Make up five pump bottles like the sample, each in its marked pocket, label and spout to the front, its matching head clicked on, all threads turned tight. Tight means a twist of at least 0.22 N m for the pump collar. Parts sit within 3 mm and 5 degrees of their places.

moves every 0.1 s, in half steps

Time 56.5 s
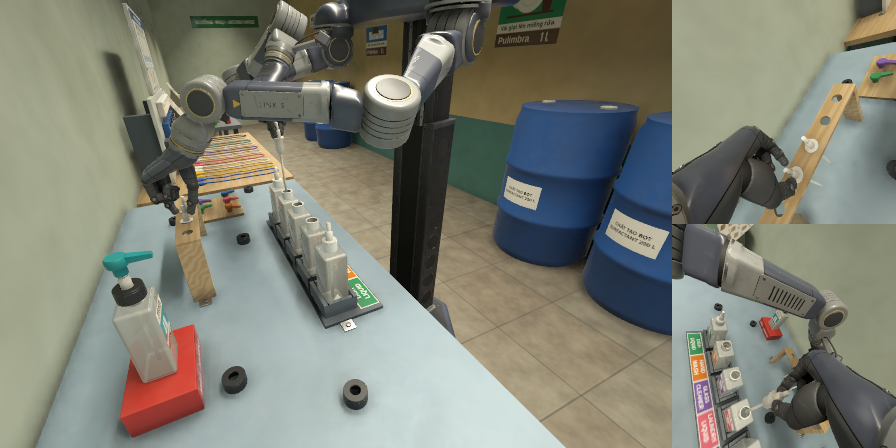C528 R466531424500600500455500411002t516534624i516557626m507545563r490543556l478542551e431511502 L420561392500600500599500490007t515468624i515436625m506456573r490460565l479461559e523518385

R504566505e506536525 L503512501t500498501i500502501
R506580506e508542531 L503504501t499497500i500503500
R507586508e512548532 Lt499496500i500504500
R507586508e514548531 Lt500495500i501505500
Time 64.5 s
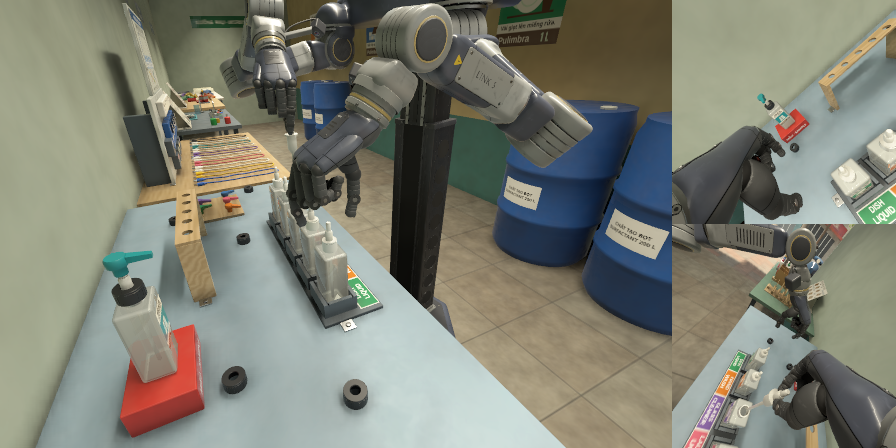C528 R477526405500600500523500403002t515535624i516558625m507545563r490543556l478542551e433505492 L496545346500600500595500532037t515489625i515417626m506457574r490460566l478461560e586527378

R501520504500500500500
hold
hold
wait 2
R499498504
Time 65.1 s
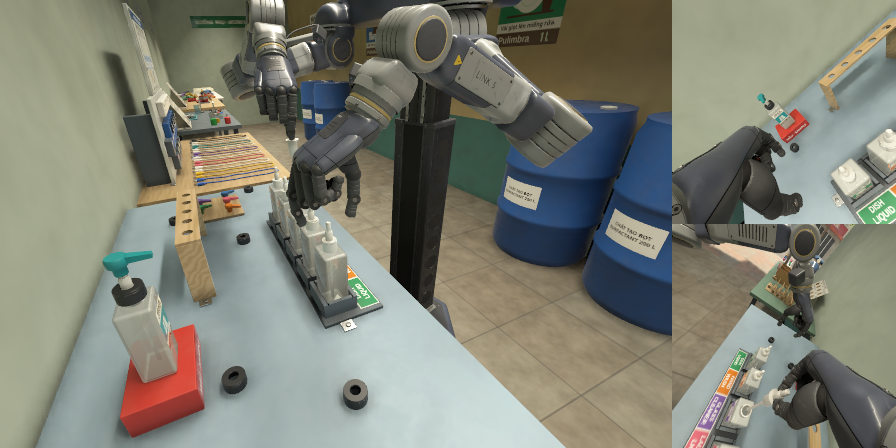C528 R477528405500600500523500403002t515535624i516558625m507545563r490543556l478542551e433507492 L496545346500600500595500532037t515489625i515417626m506457574r490460566l478461560e586527378

hold
R499498504
R499498504
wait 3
Lt500503500i501496500m500500504
Lt500510501i503489501m499495523
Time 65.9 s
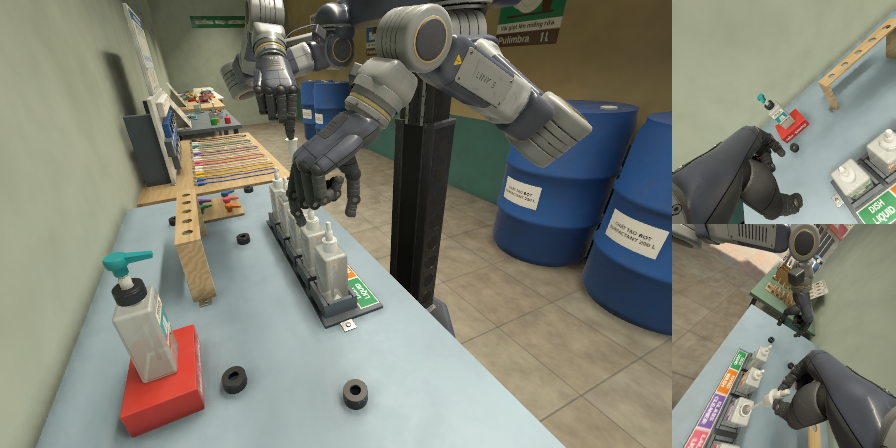C528 R477528405500600500523500403002t515535624i516558625m507545563r490543556l478542551e433507492 L496545346500600500595500532038t515490625i515416626m506457576r490460566l478461560e586527378

Lt500517500i505485500m499478541
Lt501519498i506482498m500445543
Li506488498m501448526
Lm501461507
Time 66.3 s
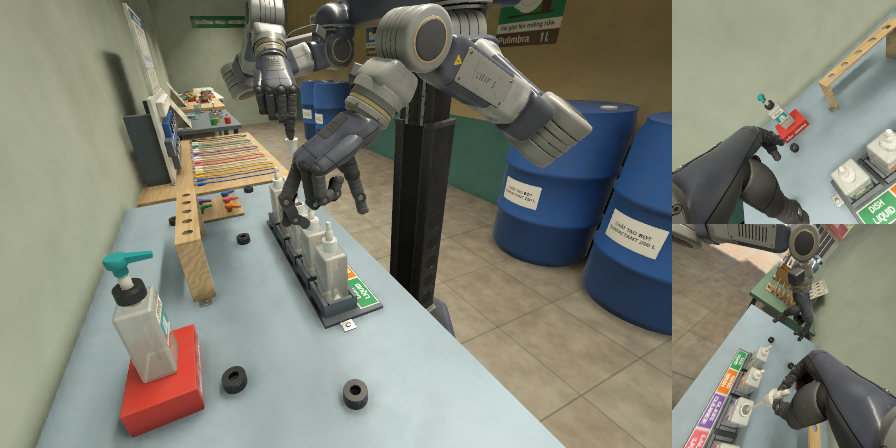C528 R477528405500600500523500403002t515535624i516558625m507545563r490543556l478542551e433507492 L496545346500600500595500532092t515510624i522395625m506410626r490460566l478461560e586527378

Lm501484500
hold
hold
R501500502 L503508495500496500500t500499500i500501500m500500499
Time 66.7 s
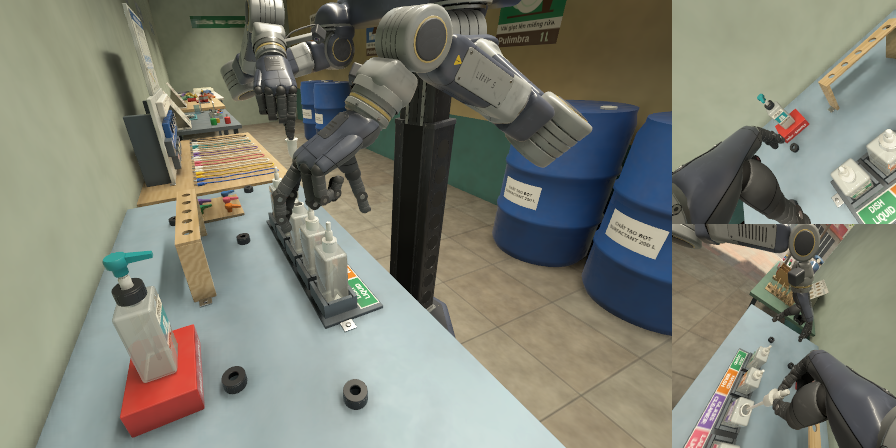C528 R477528405500600500523500403002t515535624i516558625m507545563r490543556l478542551e433507492 L496545346500600500595500532096t516512623i524394624m506394626r490460566l478461560e586527378

R497502499 L505520488500492500500t499495501i500504501m500504499
R497506497 L506534479500486500500i500504501m500505500
R497512497 L508546470500480500500t500492502i500504501m500502501l501500499
R500528500 L510554465500478500500t500495500i500504500m500504500l501500500
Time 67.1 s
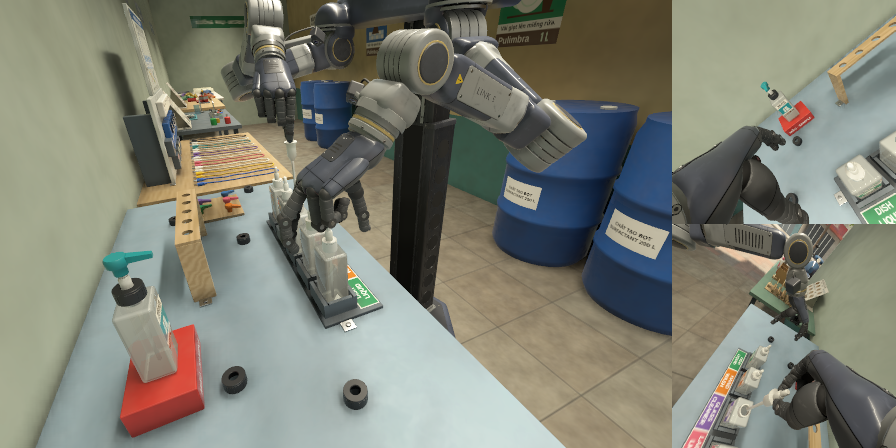C528 R476529404500600500523500403002t515535624i516558625m507545563r490543556l478542551e434508492 L497552341500600501591499541093t515506624i524399625m506398625r490460566l478461560e586530381

R501546504 L512556463498476501500t500495500i500509500m500510500
R500566506e504538520 L512556463498476501500t500497500i500504500m500510500e498518513
R499580509e506544525 L510556464498478501500t500495500i500507500m500507500e495514512
R500588508e508548527 L509556462498478501500t500495500m500505500e491516511
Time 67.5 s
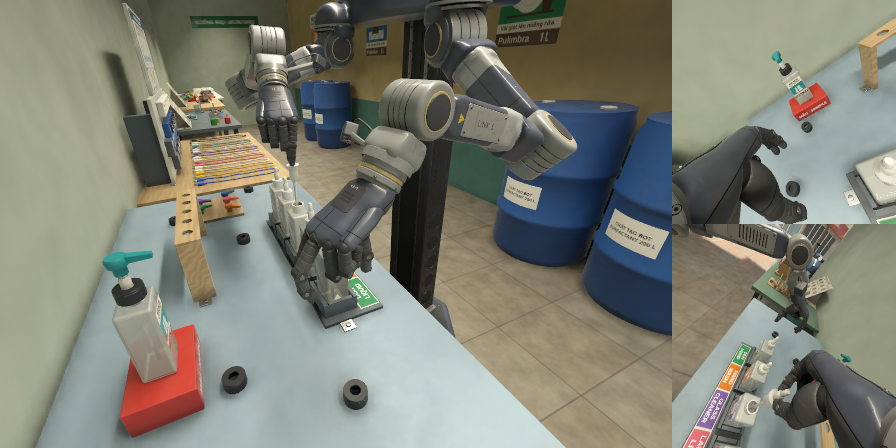C528 R476543405500600500523500403002t515535624i516558625m507545563r490543556l478542551e435515496 L499565332500600500583500556078t515500625i524406626m506408625r490460566l479461560e586535384

R502588508e512548524 L510558464500476500500t500492500i500508500m500508500e488518510
R500576506t502510497e512542519 L512558463500476500500t500490500i500504500m500505500
R502558506e511532515 L511558461497476499500i500508500m500505500
R501538504e507520508 L510560459497476499500t500496500i500504500m500505500
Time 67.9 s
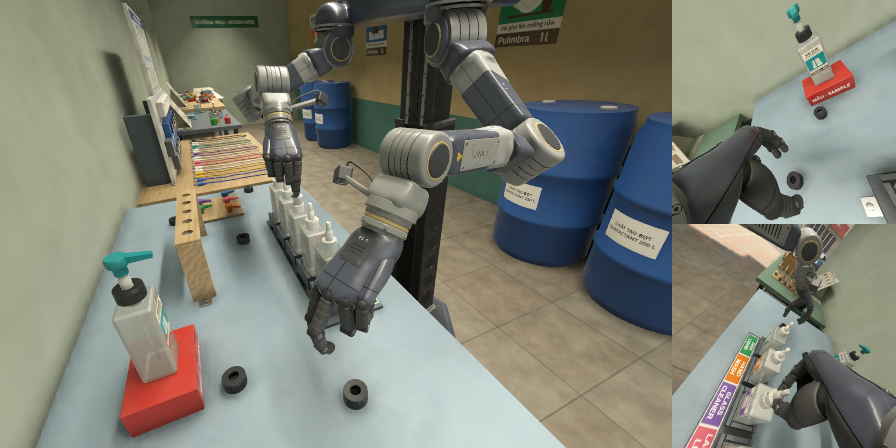C528 R476560405500600500523500403002t516535624i516558625m507545563r490543556l478542551e437524500 L501578323500600501571499570060t515490625i524415626m506415625r490460566l479461560e584538386

R499520503t501508498i501493498 L513560460498474501500t500497500i500505500m500505500
R499504503t500503499i500498499 L511550467498478501500t500497500i500504500m500504500
R501496504t500499500i500501500 L507534477498486501500t500497500i500502500m500501500l500500499
R501494504t500498500i500502500 L503516491498492501500i500502500m500501500l500499500
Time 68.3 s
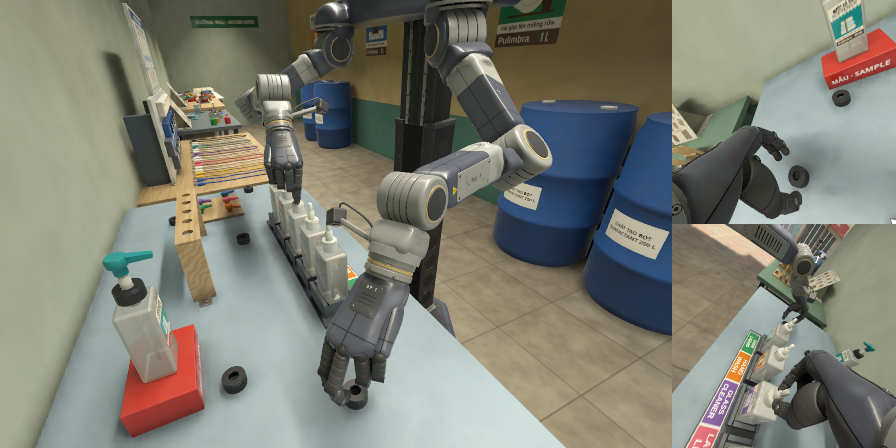C528 R476562405500600500523500403003t515534624i516560625m507545563r490543556l478542551e437525500 L503590316500600500560500580051t515486624i524420626m506420625r490460566l479461560e580540387

R501492504t500497500i500503500 Lt500497500i500502500m500502500
R499482504t500496500i499504500 Lt500493499i500504499m500505499r500499498l500500498
R495468506t500496500m500499504r500500503l500499503 Lt499500500i500500499m500500499r499500500l500501500
R481456512500498500500t500490500i500509500r500499504 L501498502t500502500i500499500m500498500
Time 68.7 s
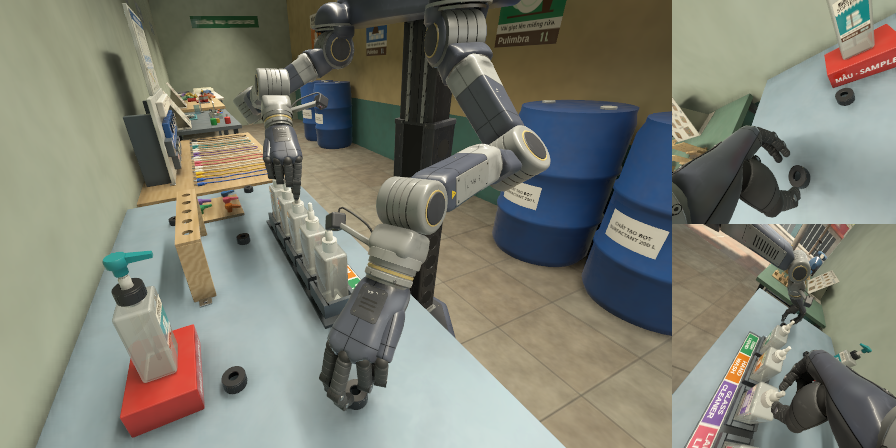C528 R476559406500600500523500403008t515531624i515563625m507545563r490543556l478542551e437524500 L503590315500600500558500581044t515482624i524423625m506424625r490460565l479461559e580541387

R467450521500494500500t500496500i500504500m500499508r500497505l501498506 Lr500500501l500500501
R451456530500492500500t500490500i500510500m500500505r500498505l500499503
R438466536500492500500t500497500i500503500m500501504r500500504l500500503e481484541
R433472540499492498500t500489500i500510500m500500502r500501503l500500502e483486545
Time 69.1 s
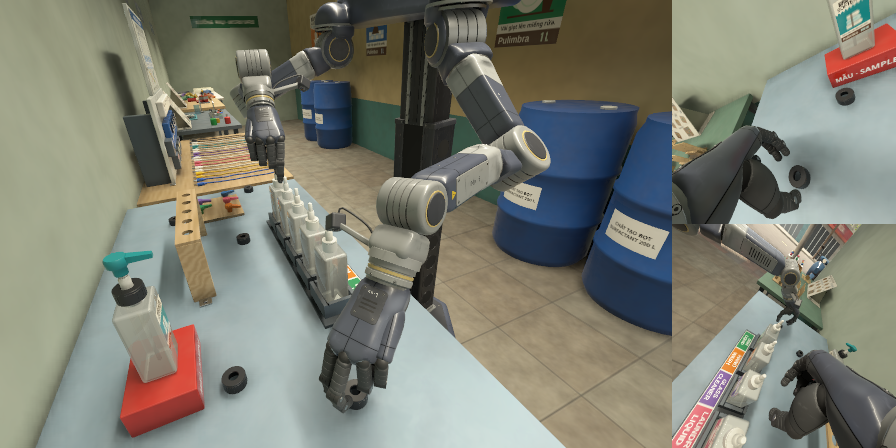C528 R466549411500600500527500404023t515521624i515573625m507544571r490540563l478540557e433520506 L503590315500600500559500581049t515485624i524421625m506421625r490460566l479461560e580541387

R432474538500492500500t500497500i500503500m500499503r500500502
R447480531500492500500t500491500i500509500
R465486521r500499501l501500501
R483492512r500500501
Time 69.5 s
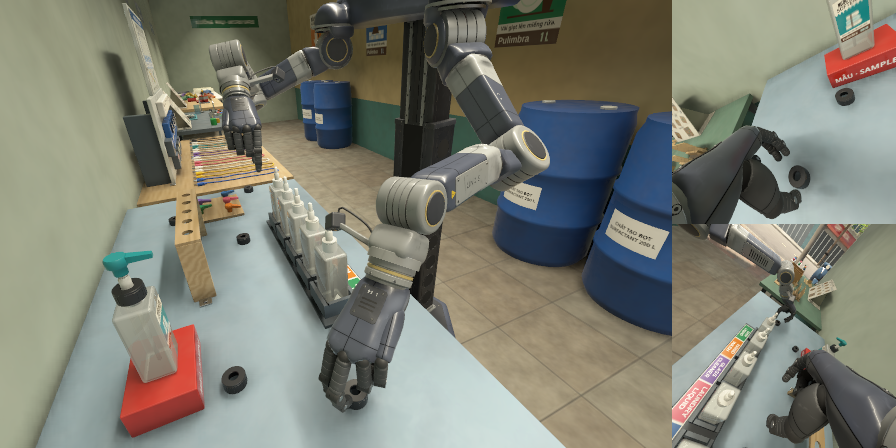C528 R454545417501600499532499405035t515513624i515581625m507543574r490540565l478540558e431519514 L503590315500600500559500581049t515485624i524421625m506421625r490460566l479461560e580541387

R494496506
Rl500499501
hold
hold
R503498501500498500500
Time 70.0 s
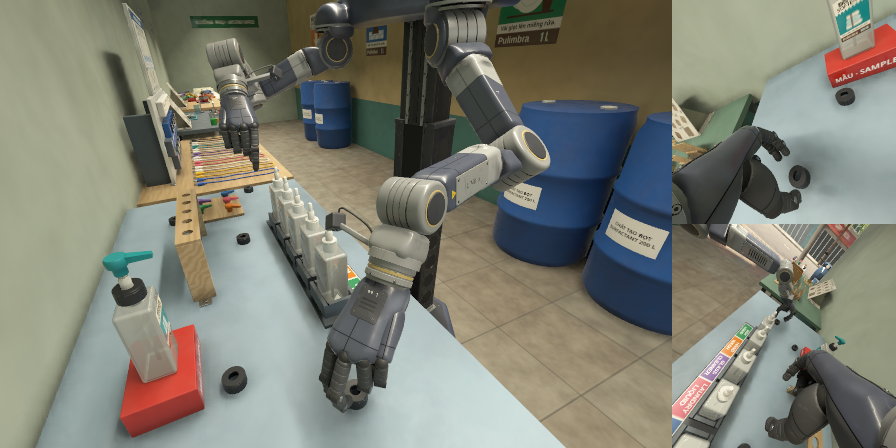C528 R453545418500600500532500405038t515511624i515583625m507543574r490540566l479539560e431519514 L503590315500600500559500581049t515485624i524421625m506421625r490460566l479461560e580541387

Rt500499500i500501500m499500501
R501500502500500500500t500495501i502507501m499501512
Rt500487501i505512501m498514535
Rt500481499i506518499m499537546
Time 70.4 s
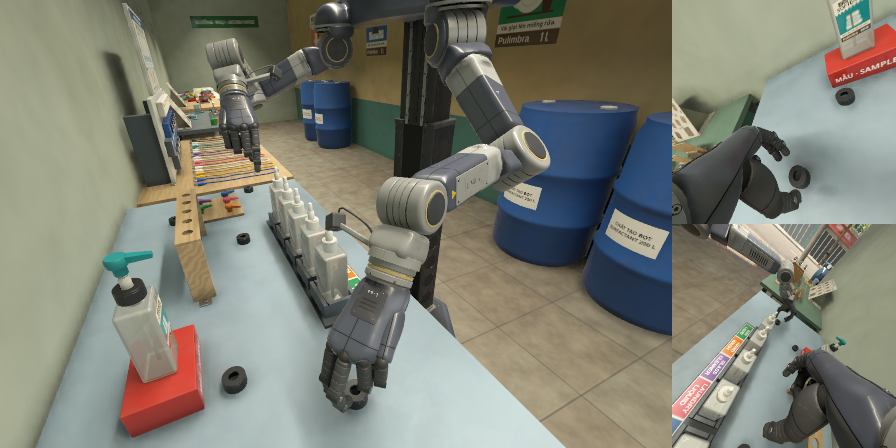C528 R453545418500600500533500406055t515501625i519593626m505549600r490540566l479539560e431519514 L503590315500600500559500581049t515485624i524421625m506421625r490460566l479461560e580541387

Rt500483498i506513499m501557536
Ri504510498m502547516
Rm502528502
hold
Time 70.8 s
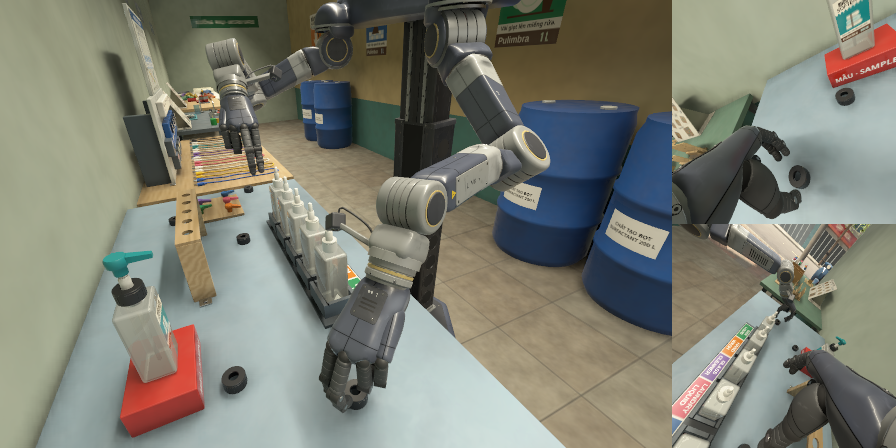C528 R453545418500600500533500406096t515488623i524606624m507604626r490540566l479539560e431519514 L503590315500600500559500581049t515485624i524421625m506421625r490460566l479461560e580541387

Rm500504499
R499504504t500501501i500499501m499500500 L501502502t500497500i500501500m500501500
R495514506m500499500 L501510502t500492500i500504500m500503500r500500499l500500499
R488528510500498500500t500505501i500496501m500495500 L499520504t500497500i500501500m500501500r499500500l501500500
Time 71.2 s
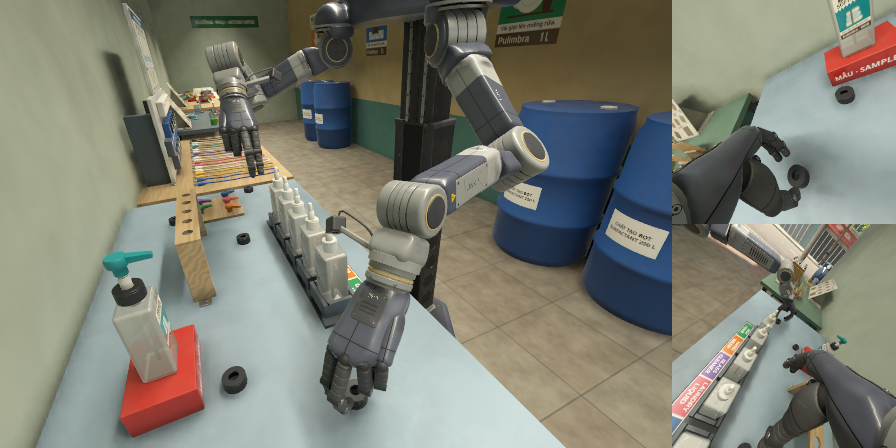C528 R452547418500600500533500406096t515488623i523604625m506605625r490540566l479539560e431520514 L504592315500600500558500581042t515481624i524423625m506423625r490460566l479461559e579541387

R481542512t500507502i500495501m500496500 L499530504t500492499i500505500m500504500r500500499l500500499
R477552513500498500500t500505501i500495500e508522520 L499530504t500496500i500505500m500505500r500500501l500500501
R478556515500496500500t500504500i500495500m500495500 L501522502
R478556515t500509500i500495500m500489500 L501512502t500498500i500505500m500505500
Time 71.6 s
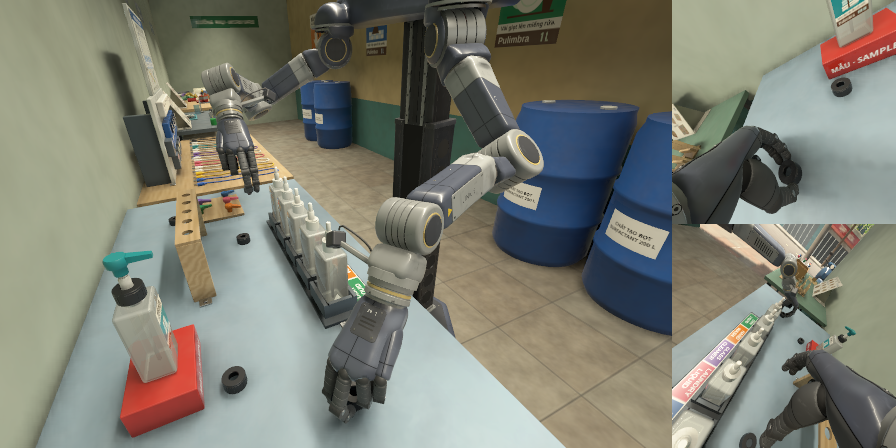C528 R447559421501600500535500406088t515495624i523597625m506599625r490540566l479539560e433525519 L503598315500600500559500581033t515476624i524428625m506427625r490460566l478461560e578543388

R478558515500498500500i500494500m500495500 L501506502t500497500i500505500m500505500
R478558515498496501500t500506499i500495500m500491500 L501502502t500497500i500505500m500505500
R476556516t500505499i500495500m500495500 Lt500502500i500499500m500505500
R475556514500498500500t500509499i500489500m500489500e512516511 Li500499500m500502500
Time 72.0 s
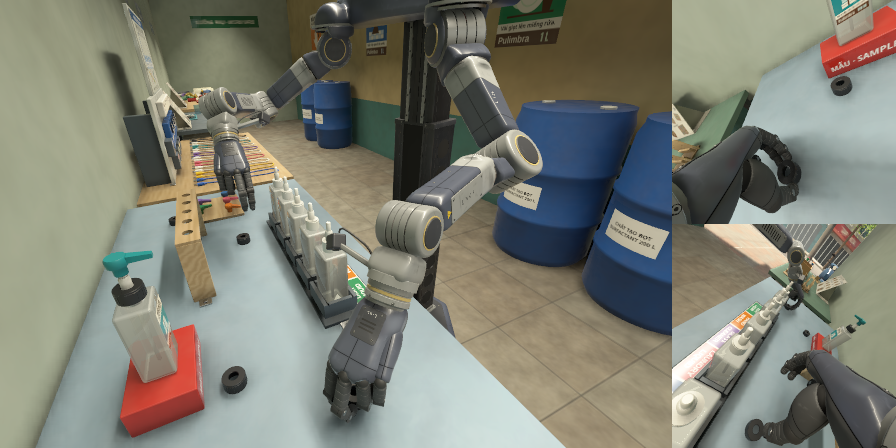C528 R443570423501600499537499407072t515504625i523591625m506590625r490540566l479539560e437531522 L503598315500600500559500581029t515476624i524431626m506432625r490460566l478461560e578543389

R477558513501496502500t500504500i500496500m500499500l500500499e511514507 Lt500493499i499504499m500502499r500500499l501500499
R476562516i500498500m500498500l501500500e513518507 Lt501487497i499507498m500504498r500500497l501500497
R474564517500496500500t500504500i500495500m500495500 Lt500491499i499505499m500502499
R476558516t500504500i500495500m500495500 L501496504t501491498i500505499m500503499r500500497l501500497
